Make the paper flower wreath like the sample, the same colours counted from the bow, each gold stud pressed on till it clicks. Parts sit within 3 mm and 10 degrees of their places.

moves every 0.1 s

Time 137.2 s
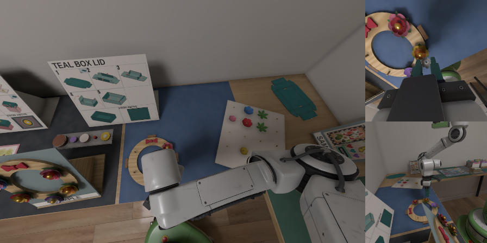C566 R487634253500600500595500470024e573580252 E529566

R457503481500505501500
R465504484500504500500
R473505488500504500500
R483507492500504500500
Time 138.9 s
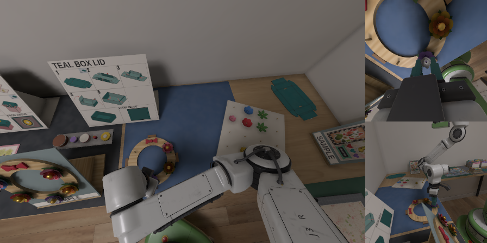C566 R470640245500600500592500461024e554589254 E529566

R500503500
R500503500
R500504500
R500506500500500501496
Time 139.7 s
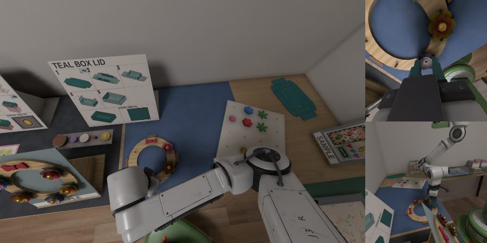C566 R470643245500600500592500461030e555590253 E529566

R500499500500500500497
R500499500500500500509
hold
R500500499500500500509
hold
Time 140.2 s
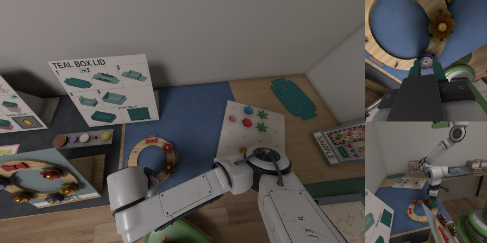C566 R470643245500600500592500461033e555590253 E529566

hold
R500500500500500500510
R500500500500500500508
hold
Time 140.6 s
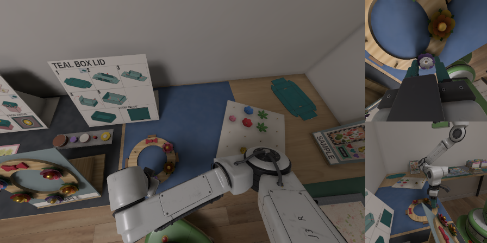C566 R470643245500600500592500461043e555590253 E529566

hold
hold
hold
hold
hold
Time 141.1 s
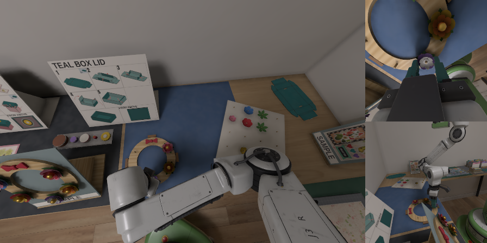C566 R470643245500600500592500461041e555590253 E529566

R502493501500500500497e502495504
R506487503500500500496e506492505
R516487508e517490502
R527490512500500500497e529488498
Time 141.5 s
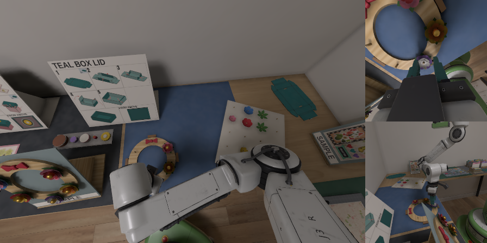C566 R475638247500600500592500461034e558587254 E529566

R538493517e540485493
R545495520500500500497e547482489
R549497521e549480485
R551498521500500500497e548479481
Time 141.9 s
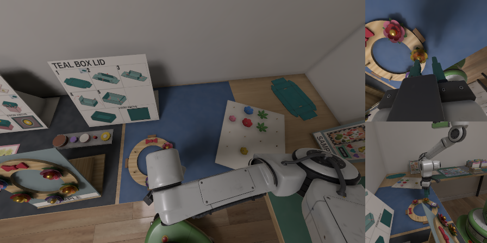C566 R494637255500600500592500461028e577580249 E529566

R552499519e547478477
R553500518500500500497e544477475
R554500515e541476472
R554500511500500499497e539476469
